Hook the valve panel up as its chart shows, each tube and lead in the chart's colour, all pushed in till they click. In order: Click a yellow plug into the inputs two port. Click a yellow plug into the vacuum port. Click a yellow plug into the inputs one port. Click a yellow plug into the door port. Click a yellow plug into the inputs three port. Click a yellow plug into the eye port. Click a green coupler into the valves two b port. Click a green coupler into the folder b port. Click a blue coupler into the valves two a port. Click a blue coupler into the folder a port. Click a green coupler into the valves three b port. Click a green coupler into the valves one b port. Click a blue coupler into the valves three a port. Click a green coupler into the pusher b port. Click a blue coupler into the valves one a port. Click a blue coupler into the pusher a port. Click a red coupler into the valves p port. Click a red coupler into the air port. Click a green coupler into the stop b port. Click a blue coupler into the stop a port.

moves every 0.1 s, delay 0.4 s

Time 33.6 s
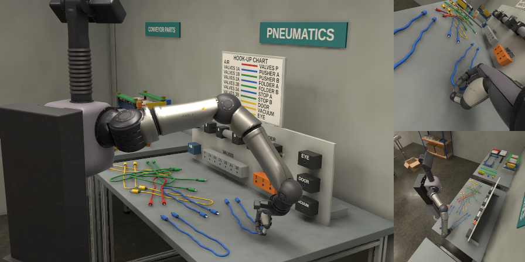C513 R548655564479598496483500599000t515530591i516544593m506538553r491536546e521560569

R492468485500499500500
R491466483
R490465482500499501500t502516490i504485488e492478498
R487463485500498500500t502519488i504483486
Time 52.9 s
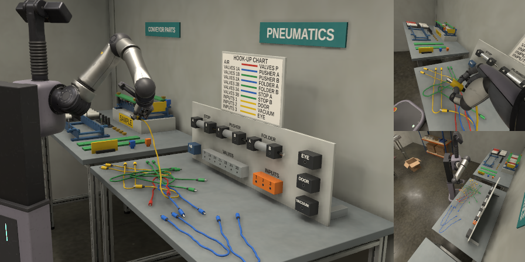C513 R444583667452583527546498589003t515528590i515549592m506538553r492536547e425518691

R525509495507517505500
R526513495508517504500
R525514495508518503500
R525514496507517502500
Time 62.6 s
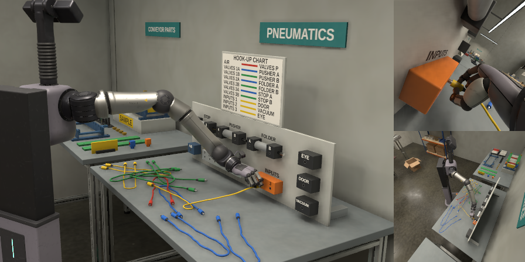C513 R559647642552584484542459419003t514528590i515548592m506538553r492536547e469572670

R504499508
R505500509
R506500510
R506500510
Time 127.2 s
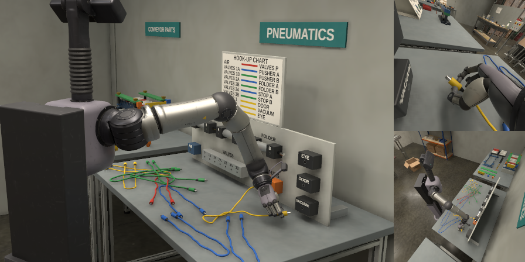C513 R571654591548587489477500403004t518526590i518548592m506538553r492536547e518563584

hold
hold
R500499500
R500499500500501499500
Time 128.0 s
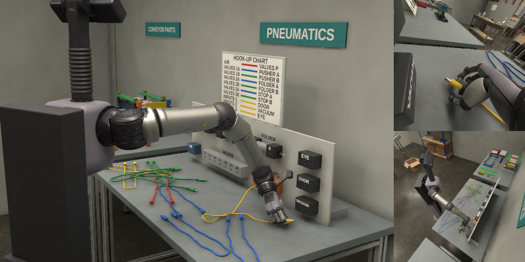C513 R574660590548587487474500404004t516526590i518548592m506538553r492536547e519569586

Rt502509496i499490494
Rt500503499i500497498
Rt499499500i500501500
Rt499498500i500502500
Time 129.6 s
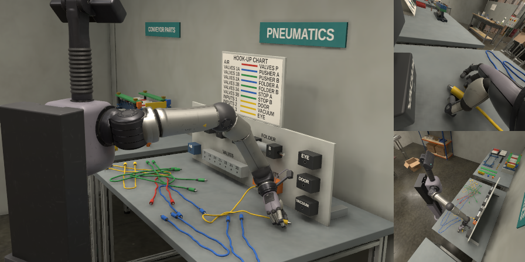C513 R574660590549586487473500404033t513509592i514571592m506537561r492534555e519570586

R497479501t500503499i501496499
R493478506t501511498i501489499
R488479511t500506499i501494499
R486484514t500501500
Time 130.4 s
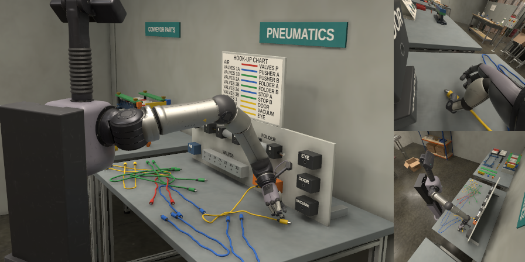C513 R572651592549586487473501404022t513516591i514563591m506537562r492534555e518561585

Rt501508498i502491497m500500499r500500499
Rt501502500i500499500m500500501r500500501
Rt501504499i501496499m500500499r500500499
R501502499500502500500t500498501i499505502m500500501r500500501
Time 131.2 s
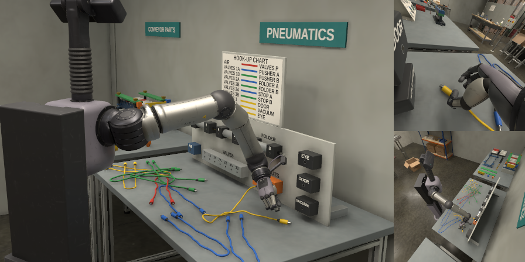C513 R569649595549586487473500404011t514522590i515555590m506537562r492534555e518560585

R505518497500507500500
R502516498500504500500
R500514499
R499510499
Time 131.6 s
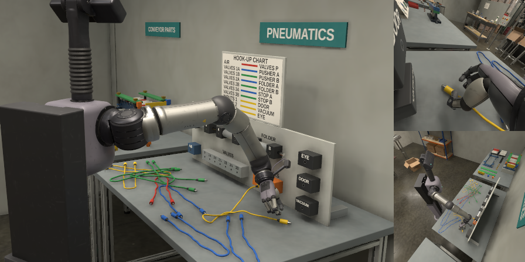C513 R571654594546587482463500407016t514520590i514560592m506537563r492534556e518569588

R499507500
hold
hold
hold
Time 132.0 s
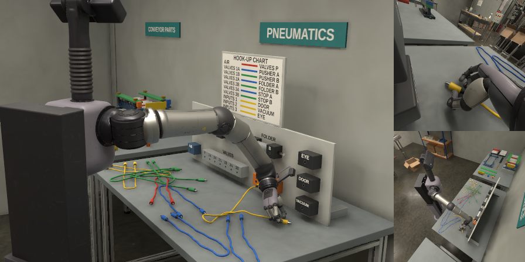C513 R572660593545587479458500409016t514520590i514560592m506537563r492534556e517575589

R499499500t500504500i500495500
Rt501505500
Ri501495500
Ri501494500
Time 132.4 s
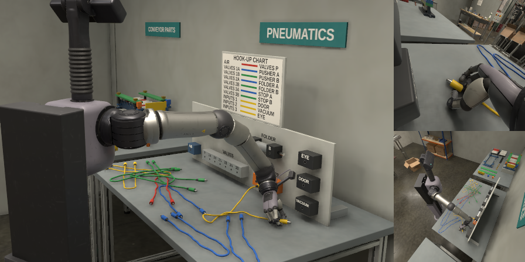C513 R572661593545587479459500409016t514520590i514560592m506537563r492534556e517576590

Ri501495500
Rt500502500i501494500
Rt500503500i501494500
Rt500503499i501495498
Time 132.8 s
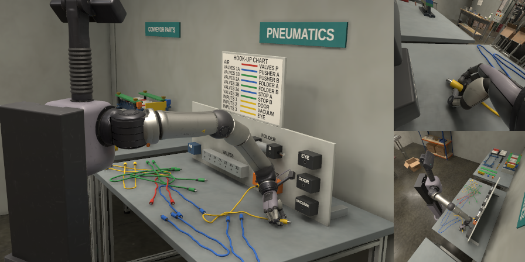C513 R572661593545587479459500409009t515524590i515554592m506537563r492534556e517576590

Rt501514493i502486491m500500498r500500498
Rt502523487i504479484m500500497
Rt503525485i504478482r500500497
Ri504478482m500500497
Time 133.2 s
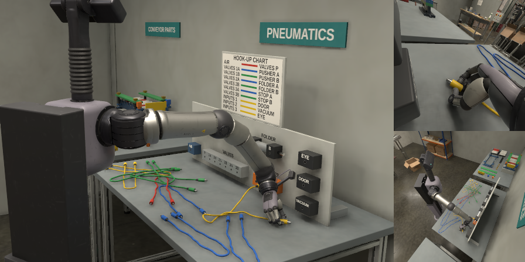C513 R572661593545587479459500409005t515525591i516549593m506537563r492534556e517576590

Rr500500498
Rt505524484m500500497r500500498
Rr500500498
hold
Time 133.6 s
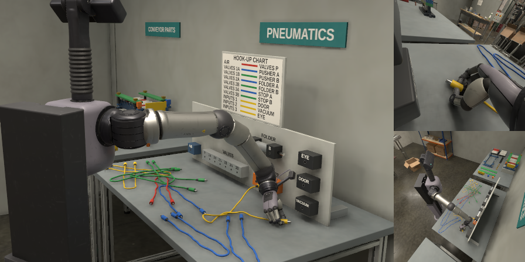C513 R572661593545587479459500409003t513527590i516547592m506537560r492534553e517576590

Rm500500497r500500498
hold
hold
R497495499m500501498r500501498
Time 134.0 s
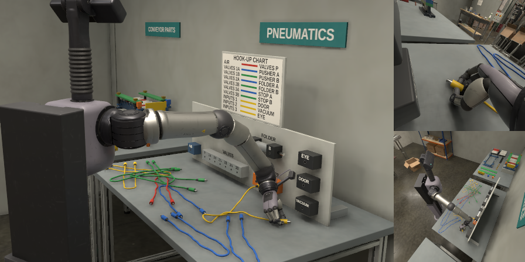C513 R572661593545587479459500409002t514527590i516548592m506537557r492534551e517576590

R496490498
R493481496500499500500
R491474495500498500500
R489470494500496500500r500501499
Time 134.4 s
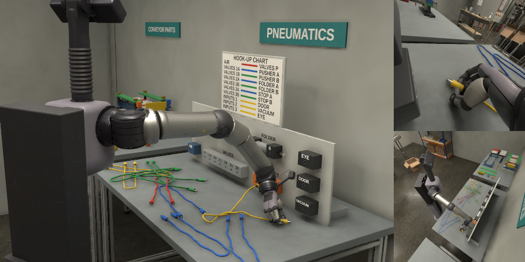C513 R572661593545587479459500409002t514528590i516548592m506537554r492534549e517576590

R489470493500493501500e500463486
R491473493500488502500e500466484
R494477494500484503500e498468483
R495482495501480503500
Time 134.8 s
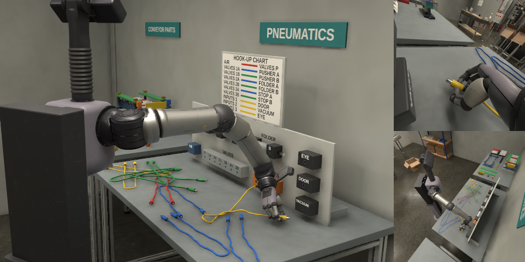C513 R570655592545587480460500408003t514528590i516548592m506538553r492535547e518566586

R496486494501478503500
R495490494500476504500
R495494493500476504500
R495500493500476504500
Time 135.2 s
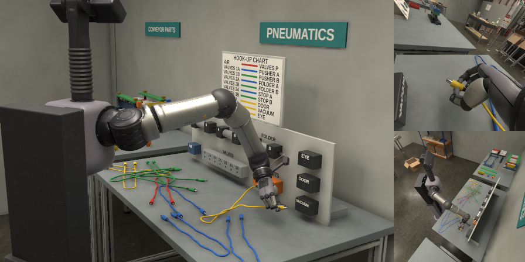C513 R568646590546588487474500403003t514528590i516548592m506538553r492536547e518555580

R496505493500476504500
R497509494499475504500
R499512496499476503500
R503514500499478503500
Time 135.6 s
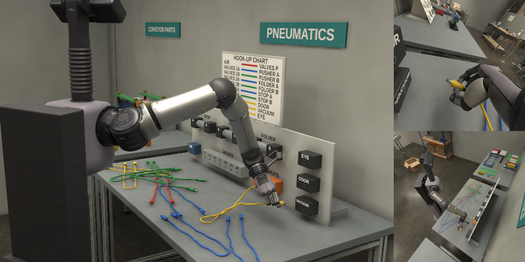C513 R567643588544590500502500400003t514528590i516548592m506538553r492536547e517548573

R509515504499481503500
R516513508499486502500
R522510512500491501500
R521506512
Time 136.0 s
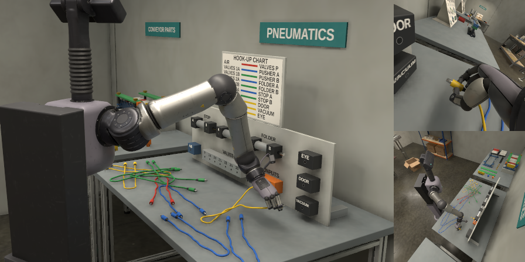C513 R566647587538592512530500405003t514528590i516548592m506538553r492536547e517547570

R517503510
R509500506
R504499503
hold
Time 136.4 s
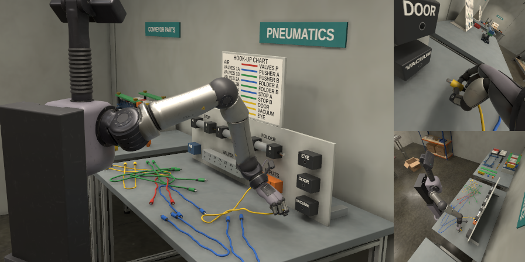C513 R572651590533593516545500411003t514528590i516548592m506538553r492536547e518551571

hold
hold
hold
hold
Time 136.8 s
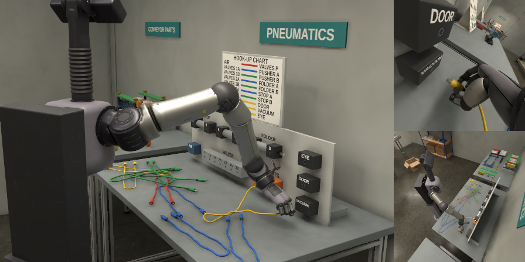C513 R575652592533593517545500411003t514528590i516548592m506538553r492536547e519552572

hold
hold
hold
hold
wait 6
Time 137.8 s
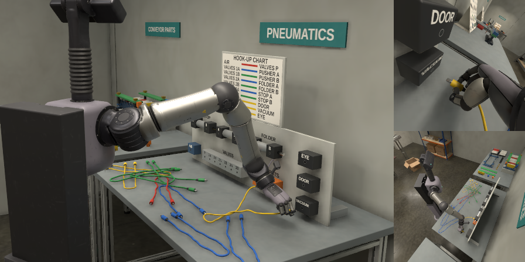C513 R575652592533593517545500411003t515528590i516548592m506538553r492536547e519552572

hold
hold
Rt502523485r500501500
hold
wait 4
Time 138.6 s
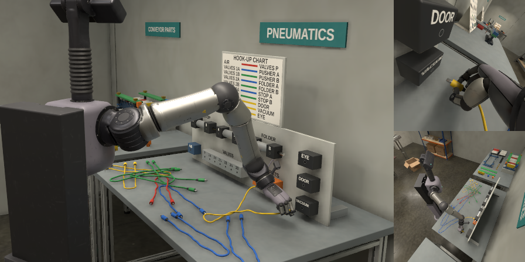C513 R575652592533593517545500411003t514528590i516548592m506538553r492536546e519552572

hold
hold
hold
hold
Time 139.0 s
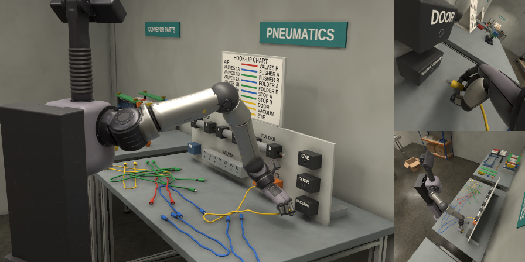C513 R575652592533593517545500411003t513528590i516548592m506538553r492537547e519552572

hold
hold
hold
hold
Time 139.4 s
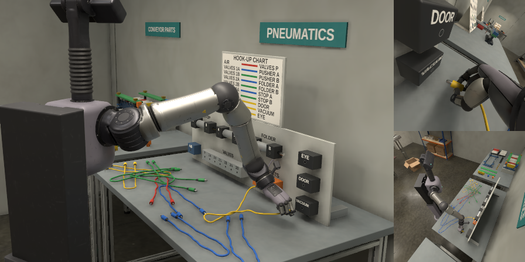C513 R575652592533593517545500411003t512528590i516548592m506538553r492537547e519552572

hold
hold
hold
hold
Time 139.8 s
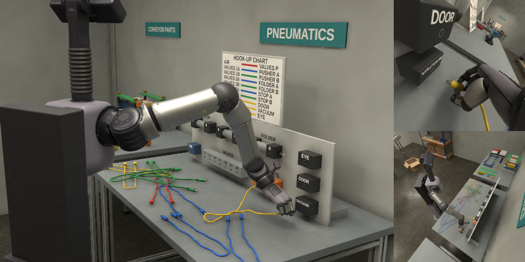C513 R575652592533593517545500411003t512528590i516548592m506538553r492537547e519552572

R500499501
R502498501
R504498502500500499500
R505498502500501499500t506523484
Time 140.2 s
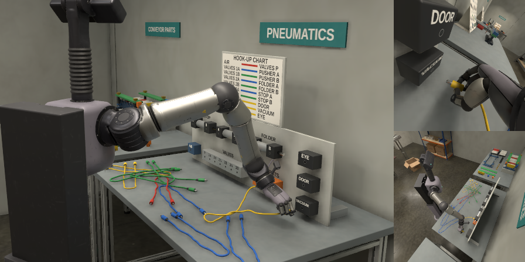C513 R575652592533593517545500411003t512528590i516548592m506538553r492537547e519552572

R505499503
R505499503501501499500
R504498503501501499500
R504498503
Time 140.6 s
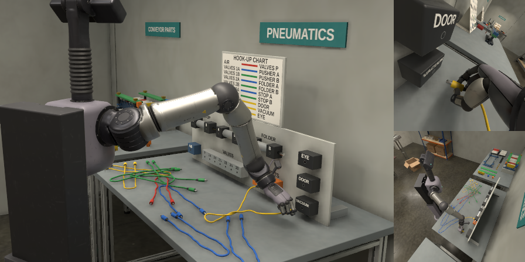C513 R577652593534593517545500411003t512528590i516548592m506538553r492537547e519553573

R504498502500501499500
R505498502500501498500
R505498502
R505498503501501499500
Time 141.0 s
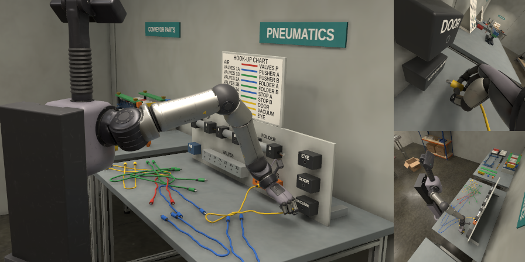C513 R579652594535592517544500410003t513528590i516548592m506538553r492537547e519554574

R505498503
R504499503
R504499503
R504499503
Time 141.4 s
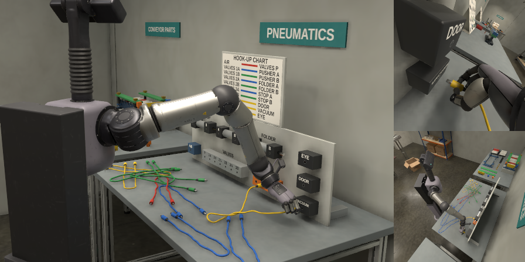C513 R581651595536592517543500410003t513528590i516548592m506538553r492537547e519555575

R504499503
R504499503
R504499503
R504499503
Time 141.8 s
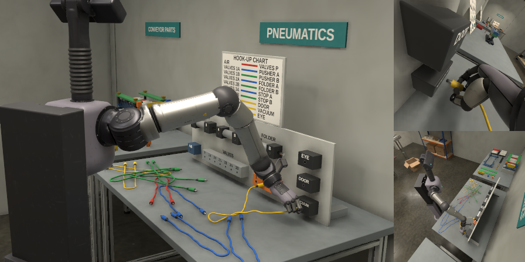C513 R583651595536592517542500409003t513528590i516548592m506538553r492537547e519556575

R504498503
R504498502500500499500
hold
hold
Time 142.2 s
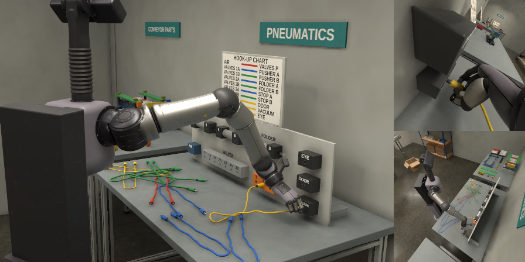C513 R584651596536592517542500409003t513527590i516548592m506538553r492537547e520557576

R502499502
hold
R500500501
R500499500
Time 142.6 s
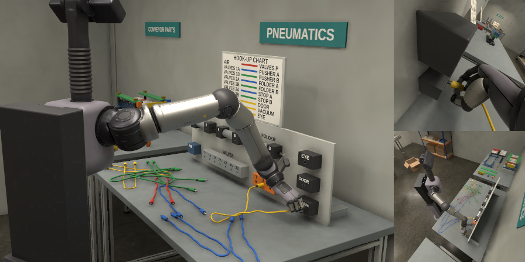C513 R585651597537591517542500409003t512528590i516548592m506538553r492537547e520558576

hold
R500499500
hold
hold
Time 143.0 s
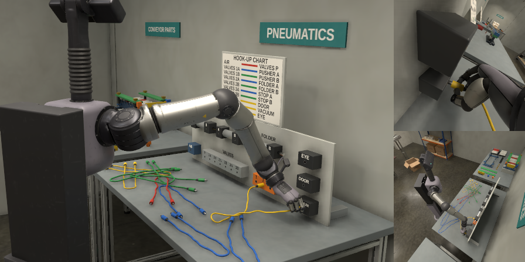C513 R585651597537591517542500409003t512528590i516548592m506538553r492537547e520558576

R502499504
R504499507
R506499509
R507499510
R507499511
R508500512
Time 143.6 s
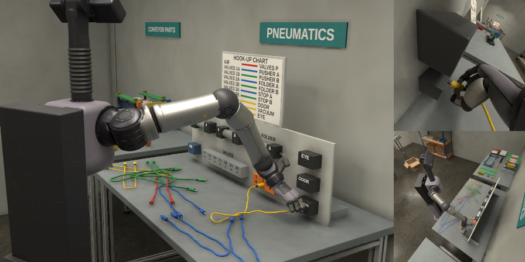C513 R585651597537591517542500409003t512528590i516548592m506538553r492537547e520558577

R507500512
R505499511
hold
hold
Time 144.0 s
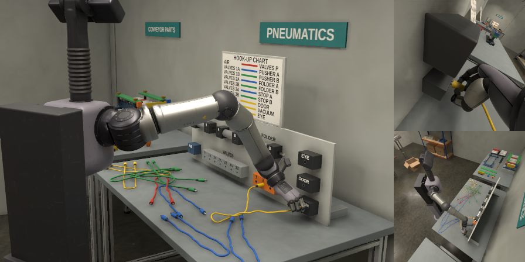C513 R586651598537591517542500409003t512528590i515548592m506538553r492537547e520560578

hold
R503499510t503512494i503486493
R503499509t501500500i500499500
R502499506t500498500i500501500
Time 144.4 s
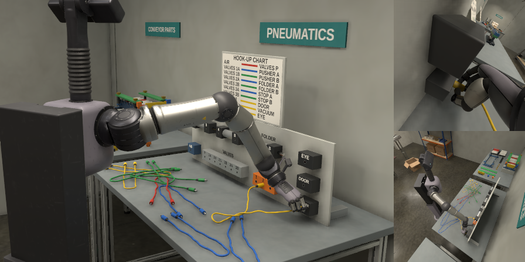C513 R587652598537591517541500409002t511529589i515549592m506538553r492537547e520561579

R500499503t501496500i500501499
R496499498t500495500i500500498
R493498496t500492502i499506499m500499502r500499502
R491496494t501494501i499508499m500499506r500499504
R489494492t502496501m500499507r500499504
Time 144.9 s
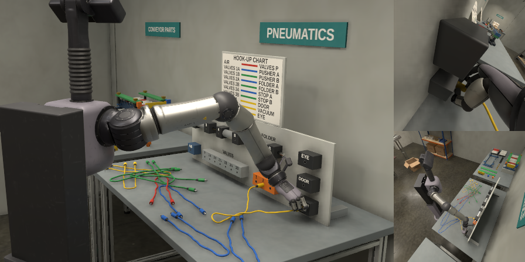C513 R588652600537591517542500409006t511527589i515553593m506538553r492537547e520560579

R486490490t502499500i500502500m500499506r500499505
R481485489i500499500m500500504r500499504
R477478486t501500500r500499504
R472472485500499500500
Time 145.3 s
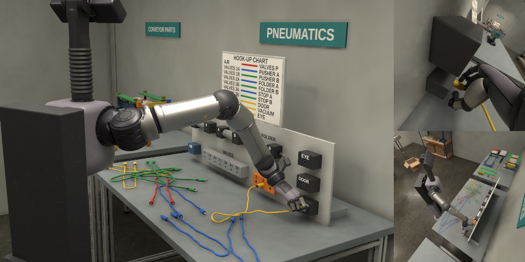C513 R585651598537591517542500409017t513520590i514561592m506536559r492535550e520558577

R468469486500497500500
R463469491500495500500
R457476502500490500500
R452483513500486499500
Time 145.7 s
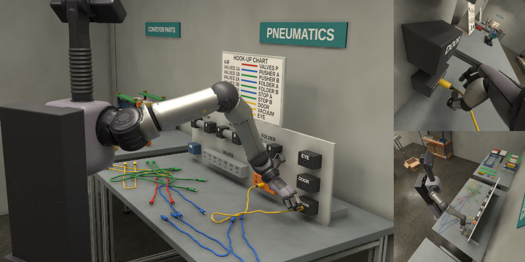C513 R578645594537591518543500410016t514519590i514559592m506536562r492534555e518549571

R447492525500482499500
R444496533501479499500m500500501
R444499539501478499500
R445499542501478499500
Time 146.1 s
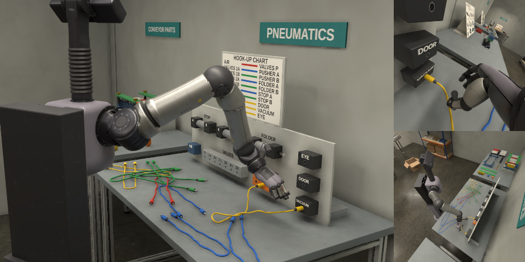C513 R565636593535591522552500414016t514519590i514559592m506536562r492534555e513538565

R446500544501479499500
R447500546502480499500
R447500546502480499500
R448499546502480500500
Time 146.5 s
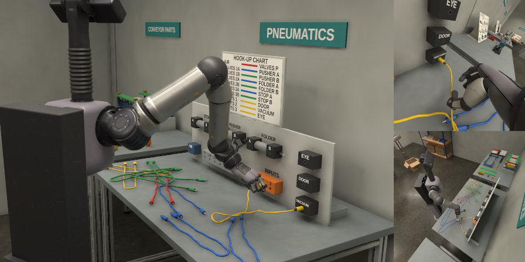C513 R546635606530590531571500430016t514520590i514559592m506536563r492534555e510533570

R448499546501480500500
R448499546502480500500
R449500545502480500500e487505532
R451500543502481500500e487505530
